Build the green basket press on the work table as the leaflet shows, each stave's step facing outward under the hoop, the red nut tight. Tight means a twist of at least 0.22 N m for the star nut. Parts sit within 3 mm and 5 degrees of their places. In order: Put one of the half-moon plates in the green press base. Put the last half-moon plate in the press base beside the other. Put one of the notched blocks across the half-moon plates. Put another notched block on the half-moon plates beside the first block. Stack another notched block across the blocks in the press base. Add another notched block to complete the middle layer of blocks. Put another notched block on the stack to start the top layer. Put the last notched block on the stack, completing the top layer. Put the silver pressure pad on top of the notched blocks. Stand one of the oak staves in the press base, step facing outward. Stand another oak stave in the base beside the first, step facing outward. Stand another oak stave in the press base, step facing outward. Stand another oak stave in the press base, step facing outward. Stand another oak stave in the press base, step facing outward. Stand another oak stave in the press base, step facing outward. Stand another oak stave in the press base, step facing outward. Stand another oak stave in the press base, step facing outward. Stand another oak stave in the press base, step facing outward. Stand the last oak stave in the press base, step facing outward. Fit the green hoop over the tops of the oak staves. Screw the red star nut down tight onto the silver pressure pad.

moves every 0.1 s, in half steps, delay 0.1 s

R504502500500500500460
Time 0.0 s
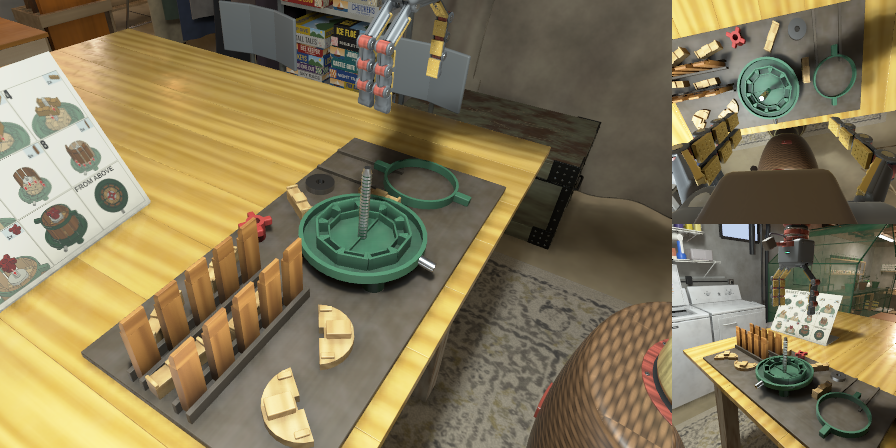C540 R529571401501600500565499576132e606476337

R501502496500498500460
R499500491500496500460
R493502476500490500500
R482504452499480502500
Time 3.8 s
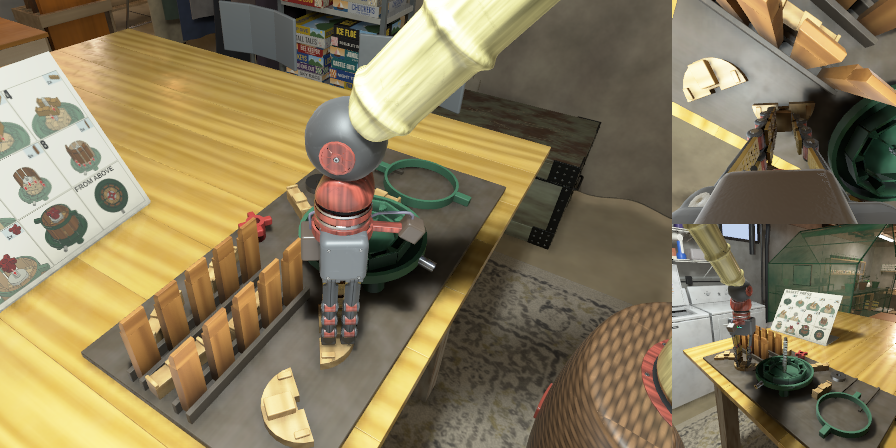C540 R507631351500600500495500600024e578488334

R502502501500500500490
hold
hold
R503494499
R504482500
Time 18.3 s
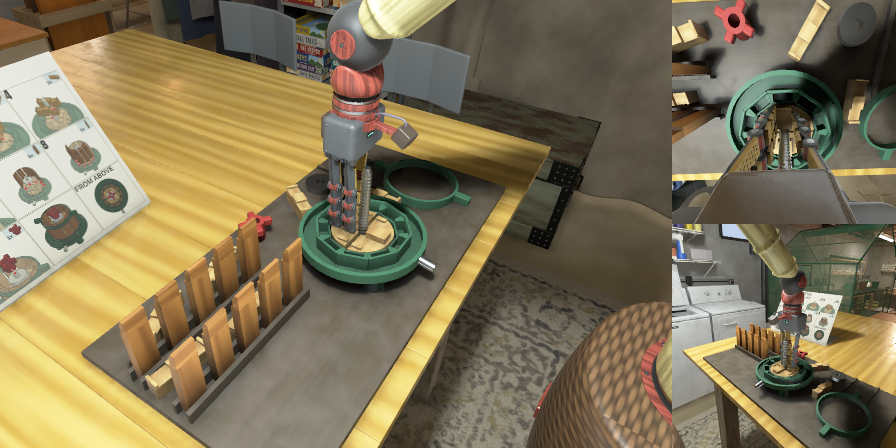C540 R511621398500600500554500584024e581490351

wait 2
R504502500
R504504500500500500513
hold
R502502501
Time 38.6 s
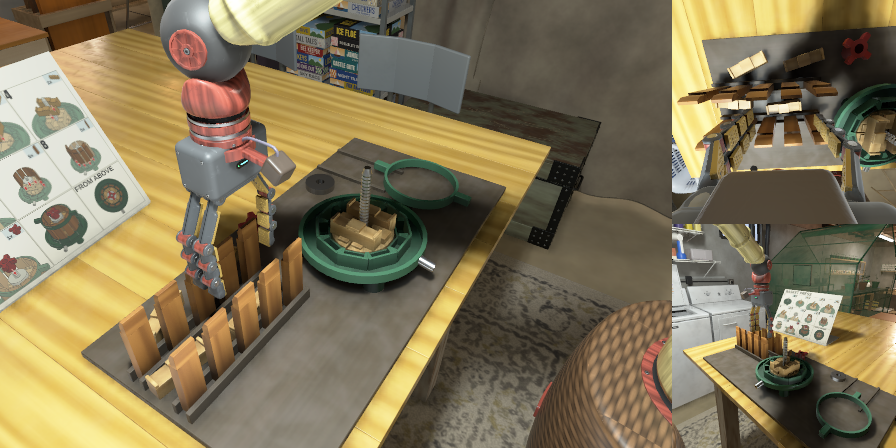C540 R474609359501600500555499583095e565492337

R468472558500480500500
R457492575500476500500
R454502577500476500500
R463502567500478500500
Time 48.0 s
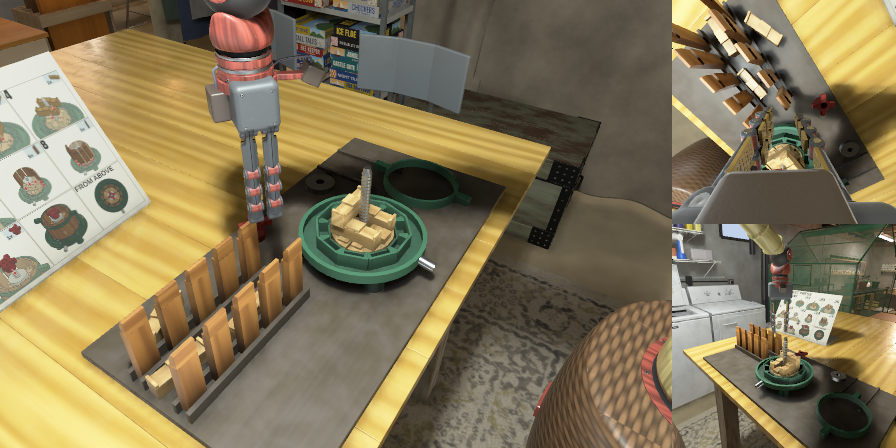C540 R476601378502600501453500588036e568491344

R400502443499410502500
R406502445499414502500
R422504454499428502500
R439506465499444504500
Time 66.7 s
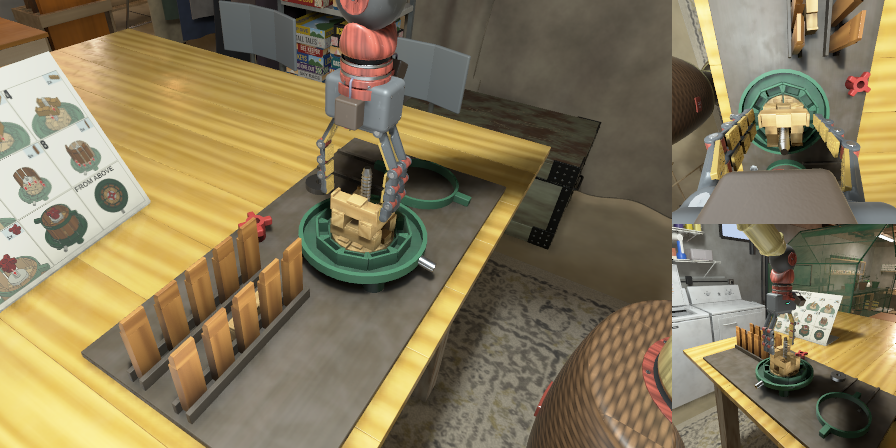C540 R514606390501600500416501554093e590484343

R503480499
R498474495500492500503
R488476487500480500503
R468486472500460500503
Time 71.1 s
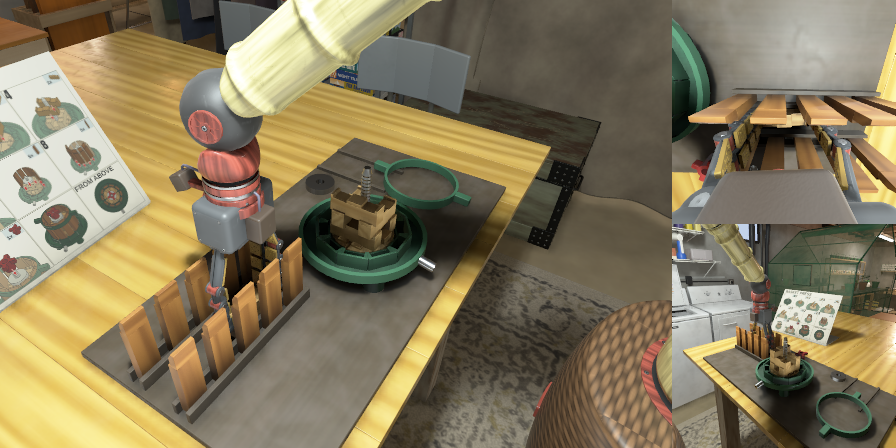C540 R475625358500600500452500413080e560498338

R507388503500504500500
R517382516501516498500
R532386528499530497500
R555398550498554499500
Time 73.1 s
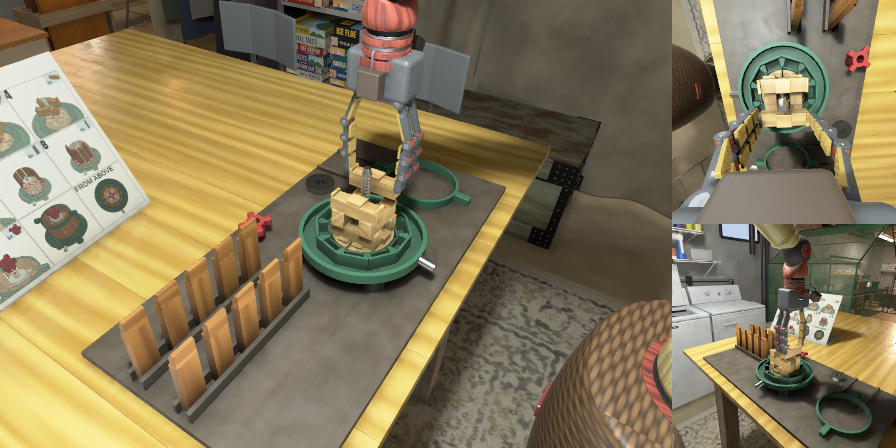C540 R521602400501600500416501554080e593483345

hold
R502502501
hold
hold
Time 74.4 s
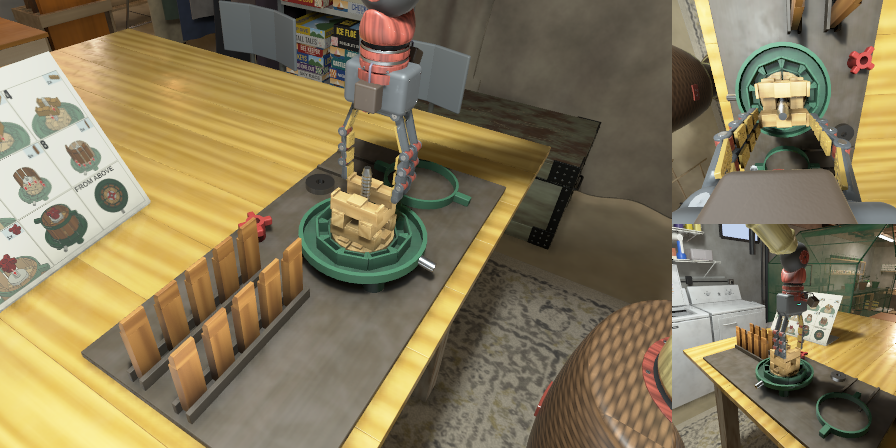C540 R520605400501600500416501554080e592484345

R503502499
hold
hold
hold
R504504501
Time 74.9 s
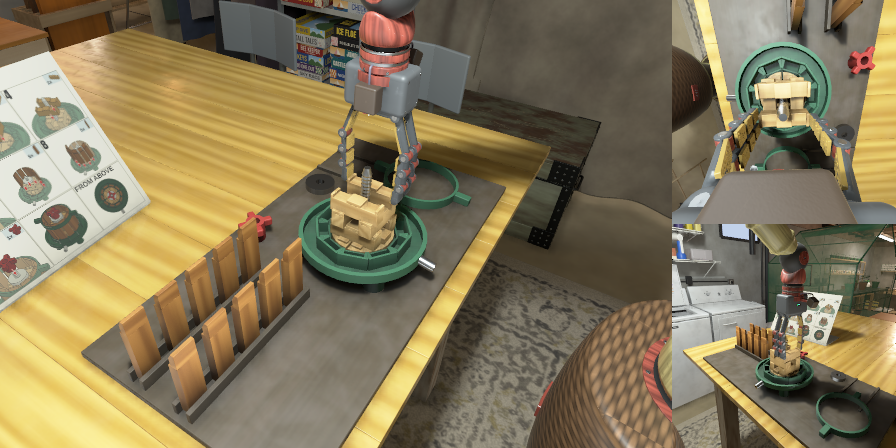C540 R520605399501600500416501554080e592484345

R504506501500500500513
hold
hold
hold
hold
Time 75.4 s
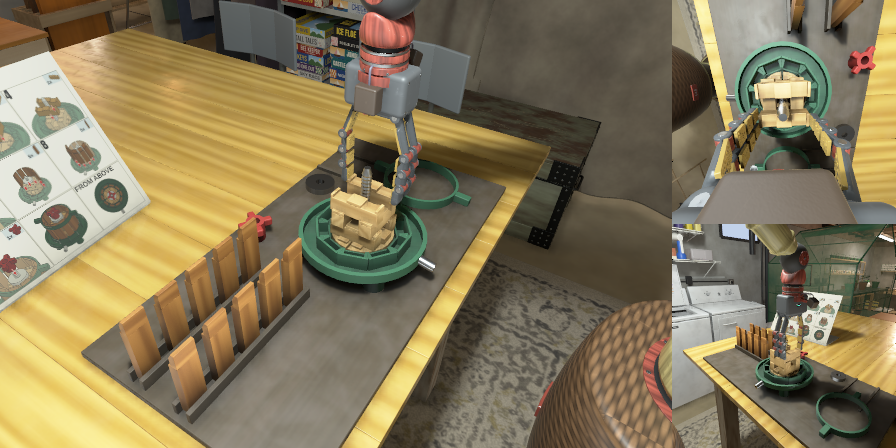C540 R520606399501600500416501554080e592484346

hold
hold
hold
hold
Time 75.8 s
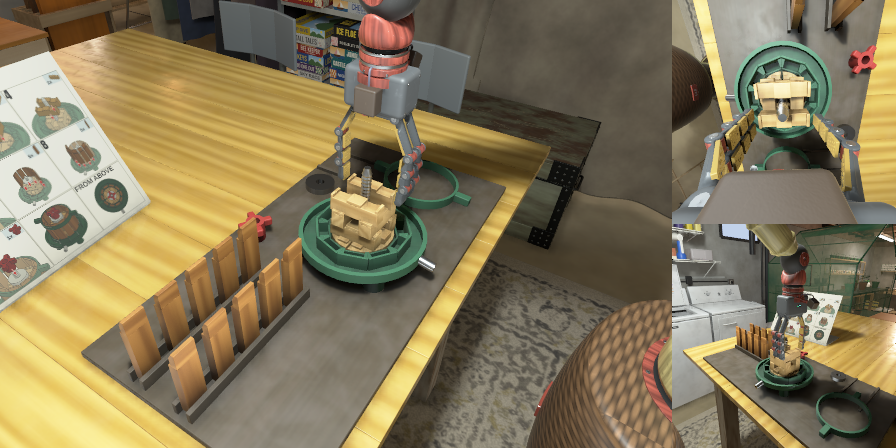C540 R520606400501600500416501554093e592484346

hold
R503490499500500500479
R504480501
R506470513
R507468531
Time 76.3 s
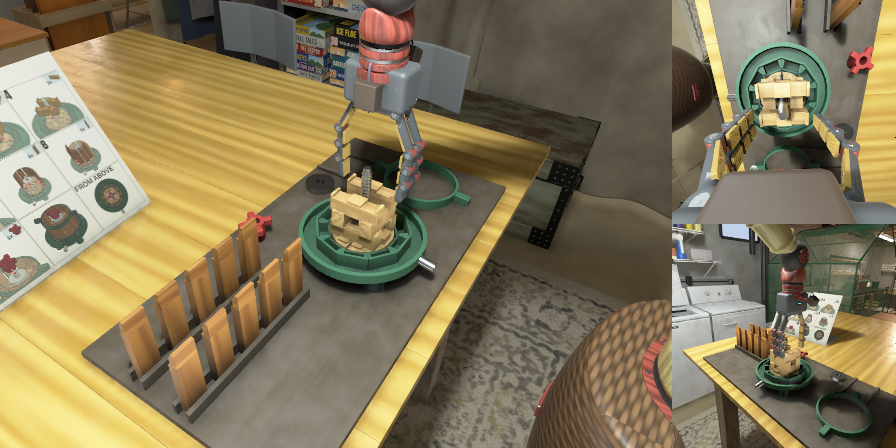C540 R520604399501600500416501554093e593483345

R505480562
R501496591
R486504611
R469506615
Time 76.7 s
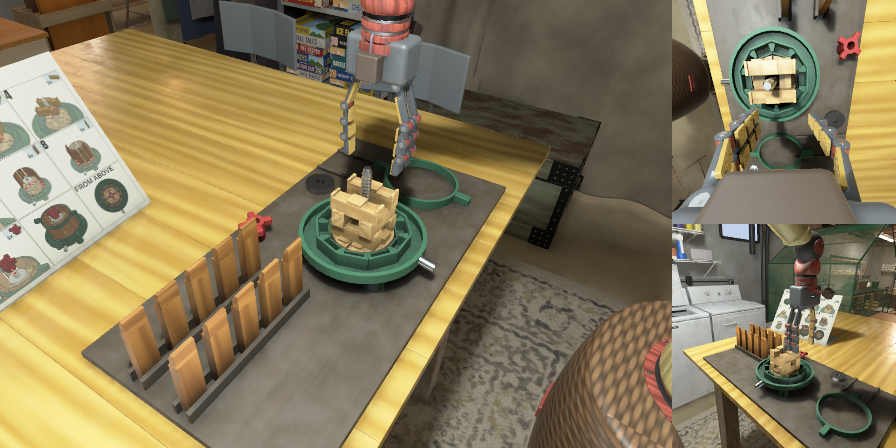C540 R520599412501600500416501554075e590485351

R450516605
R436536591
R431566571
R435590550501500503500
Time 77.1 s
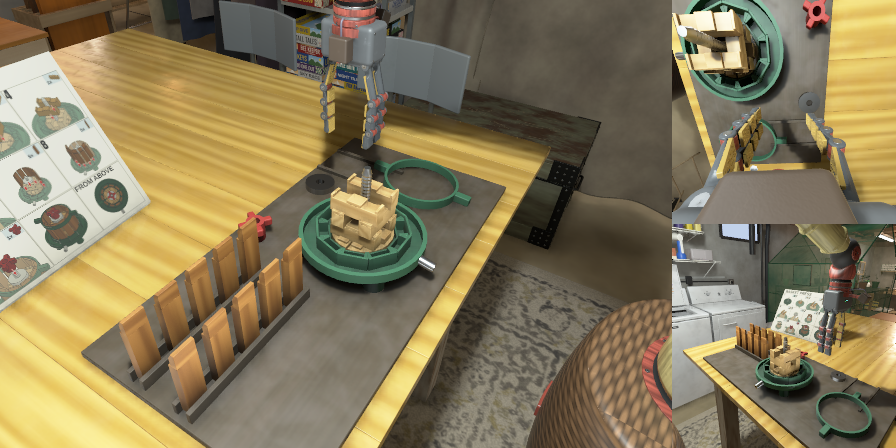C540 R510603435502600499416502554072e578495367

R454598529
R475590514
R493572501
R501552498
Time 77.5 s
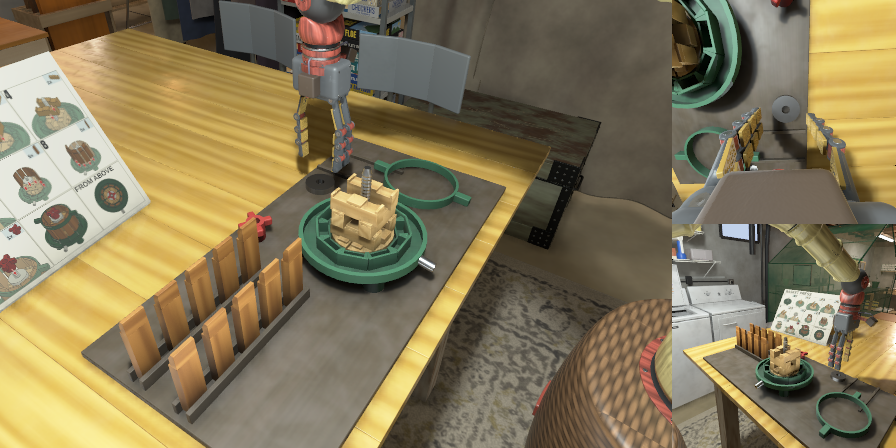C540 R499622443502600498416502554072e566508378

R501532496
R501514498
R500506500
hold
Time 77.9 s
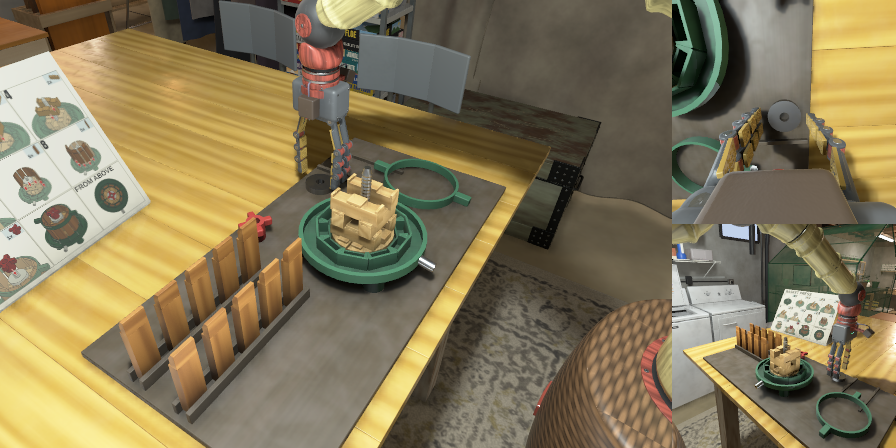C540 R499630443501600499416501554072e565511379

hold
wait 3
R503500497
hold
hold
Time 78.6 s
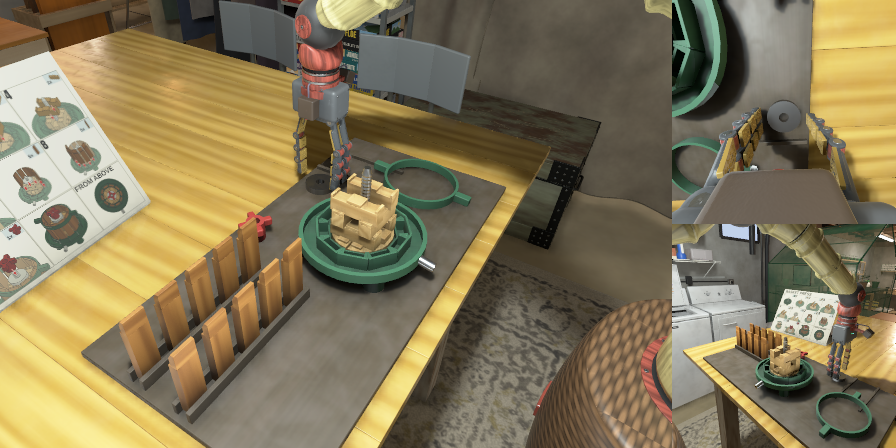C540 R499630443501600499416501554072e565511379

hold
R503504499
R503508499
R503516499
R503522499500498500478
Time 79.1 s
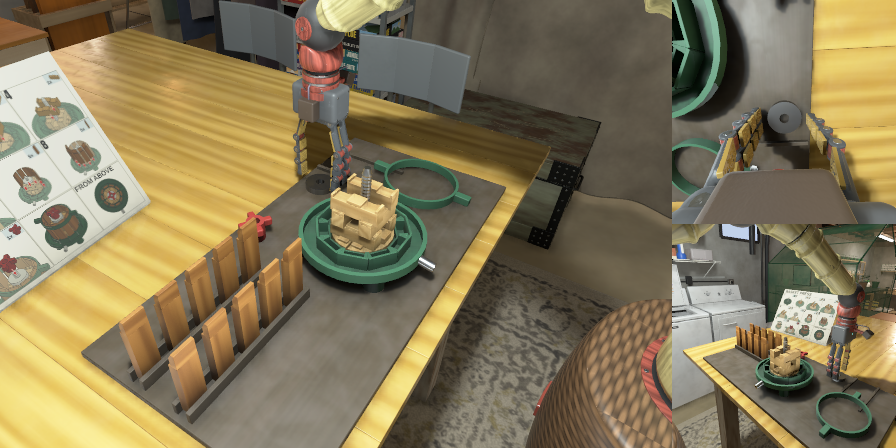C540 R499631443501600499416501554072e564512379

R502518501
R500512500
hold
hold
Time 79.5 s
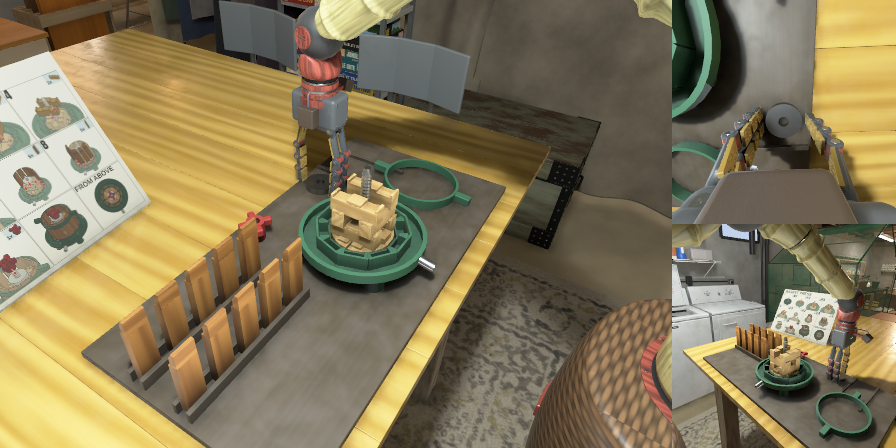C540 R498635443501600499416501553066e564513380

hold
hold
hold
hold
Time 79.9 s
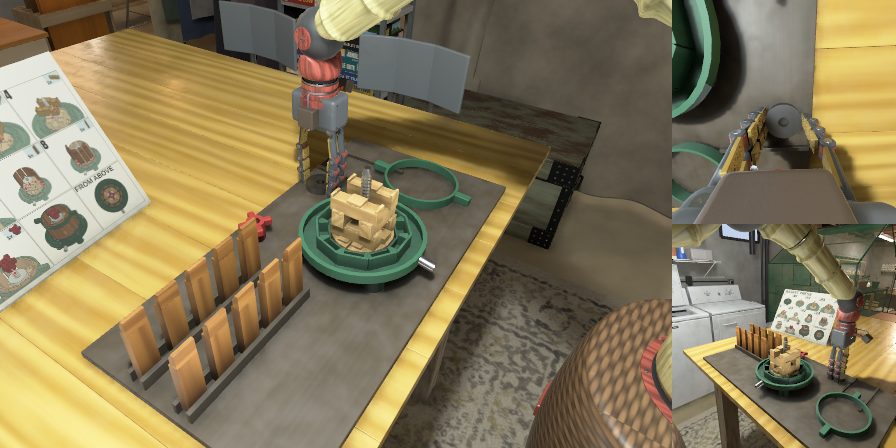C540 R498634443501600499415501553056e563513380

R504494500500502500490
R504484500
R503458499
R503434493
R510408476
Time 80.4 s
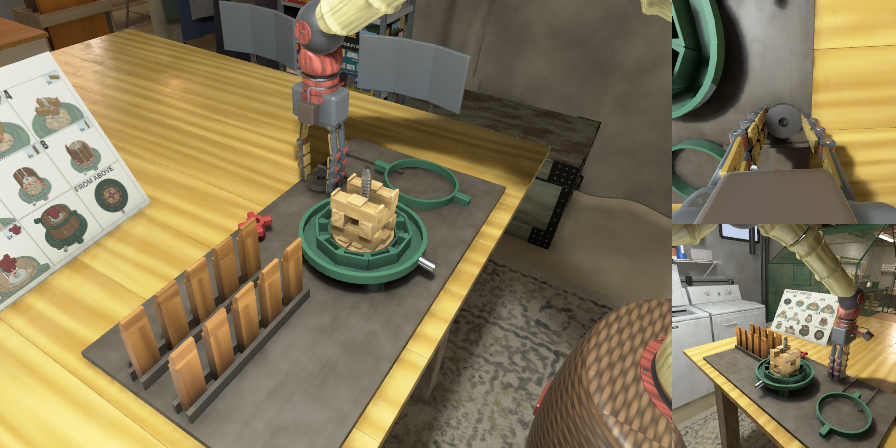C540 R499631443501600499416501554056e565511379

R520394456
R528388429500498500500
R538390405
R542396390
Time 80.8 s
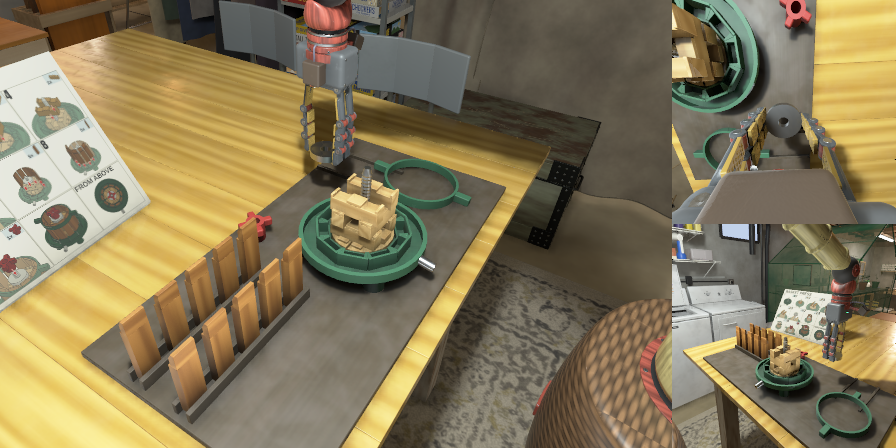C540 R502609434500600500416500554055e573498368

R544408384
R543434386
R540462395
R534486415
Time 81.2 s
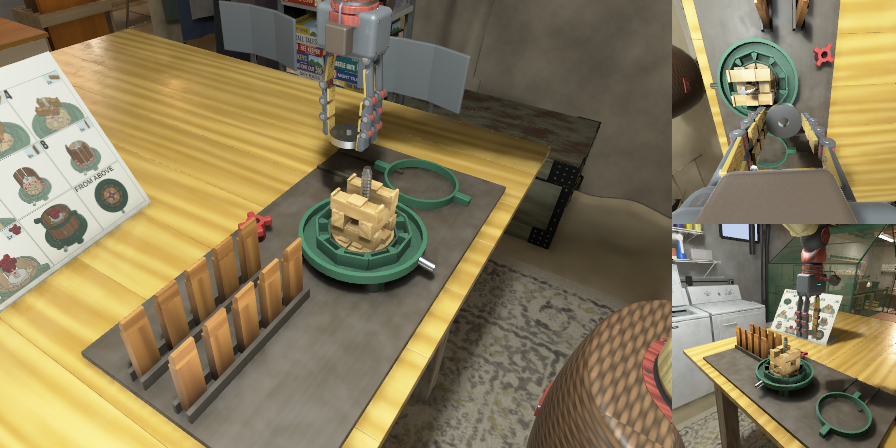C540 R511590410500600501416499554055e589484349

R527498438
R517502462
R510502480
R505504493
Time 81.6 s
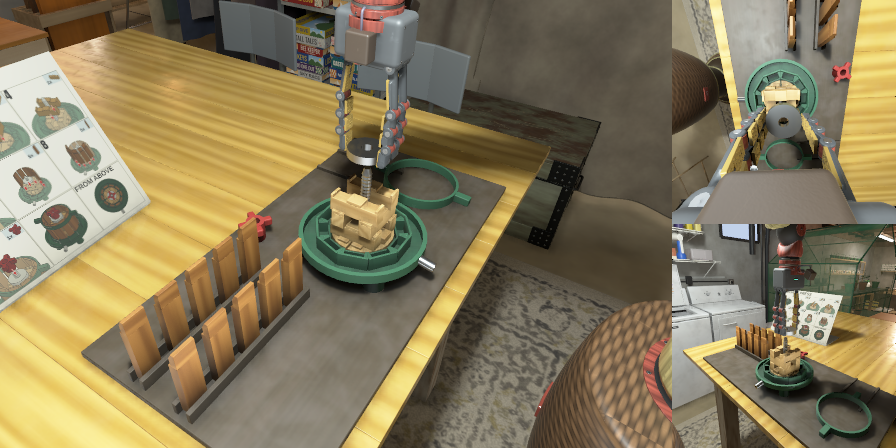C540 R516588395500600500415500553055e596480340

R505506498
R504510500
R504510500
R504508500
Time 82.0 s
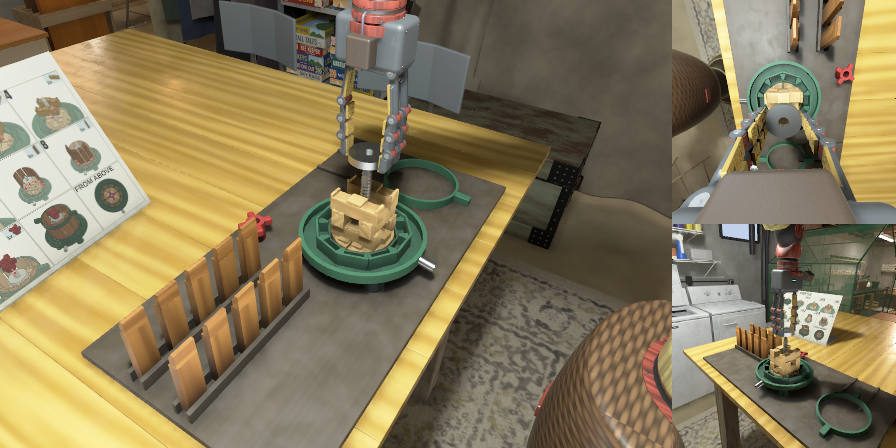C540 R517589394501600500416501553055e596480340

hold
hold
R502498501
hold
R504502501
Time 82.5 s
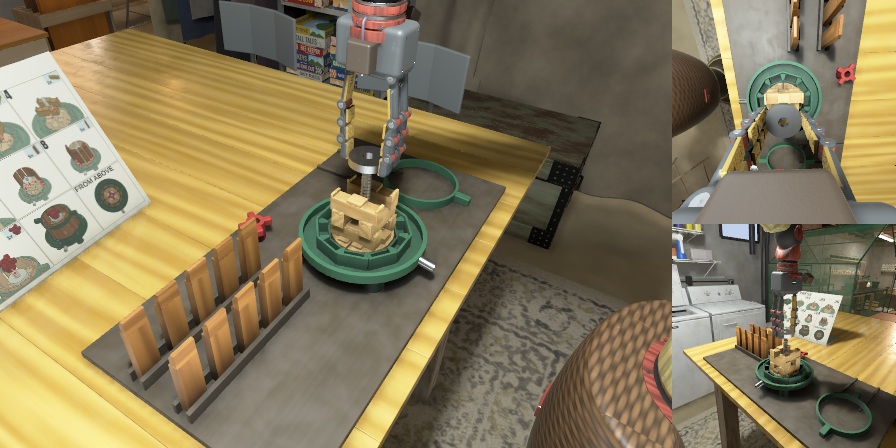C540 R517590394501600500416501553055e596480340

R504508501
R504520501
R503530499
R503536499
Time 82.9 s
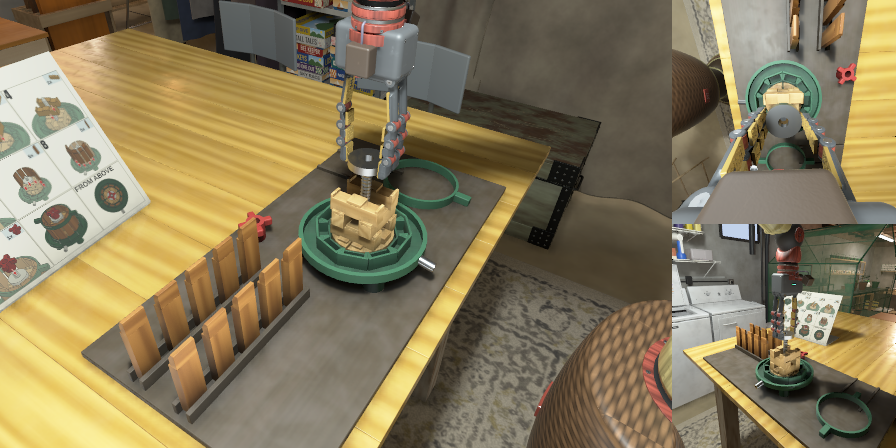C540 R517592394501600500415501553055e595481341

R504538500
R504534500
R504526500
R502516501
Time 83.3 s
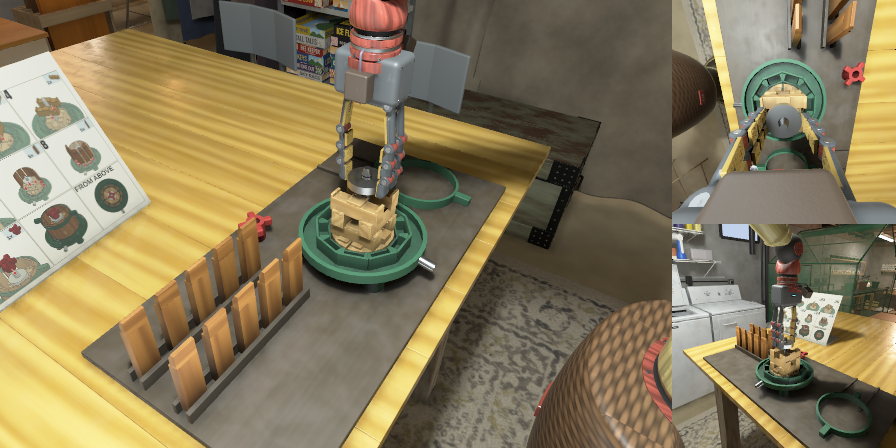C540 R517600394501600499415501553055e593483343

R504508501
hold
hold
R503500499
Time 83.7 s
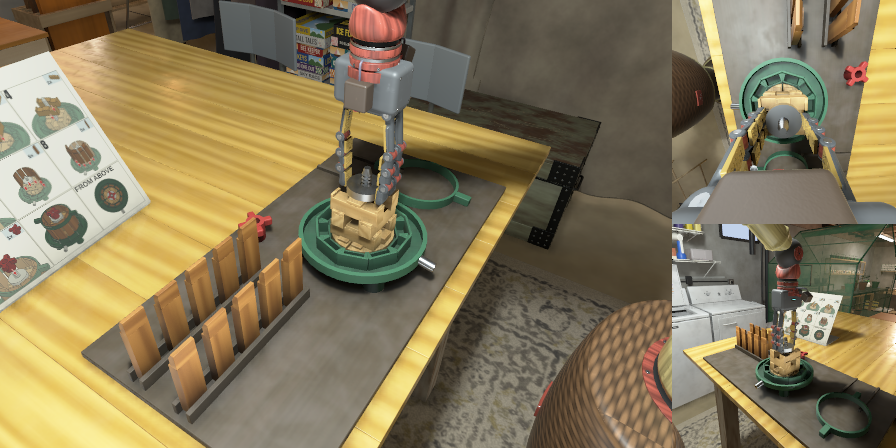C540 R517602394501600500415501553055e592483343

hold
hold
R504502501
R504506501500500500512
hold
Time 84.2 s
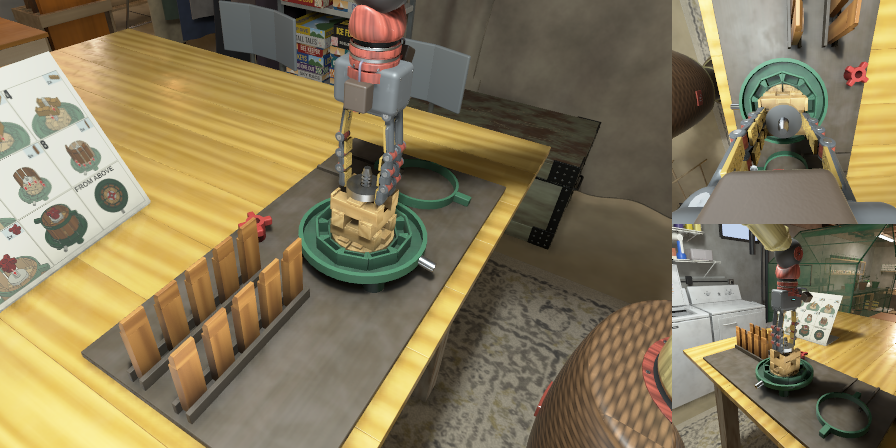C540 R516603394501600500415501553055e592483343

hold
hold
hold
hold
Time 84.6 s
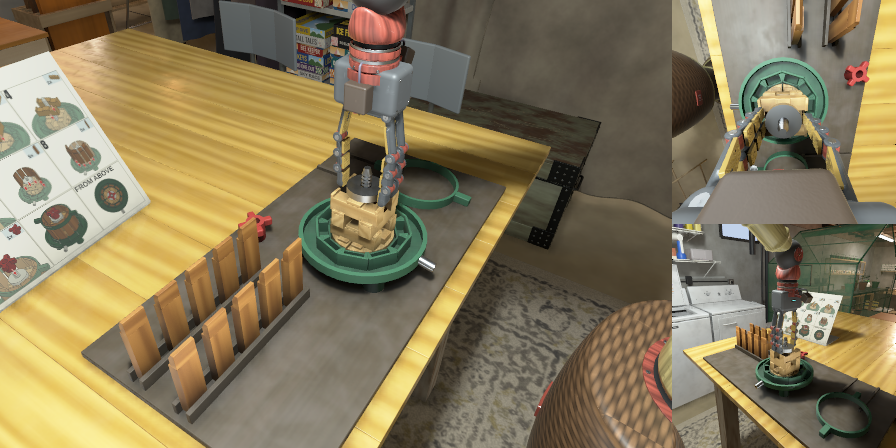C540 R516603394501600500415501553067e592483344

hold
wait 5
R504492501500500500460
R504478501500500500460
R503452499500500500460
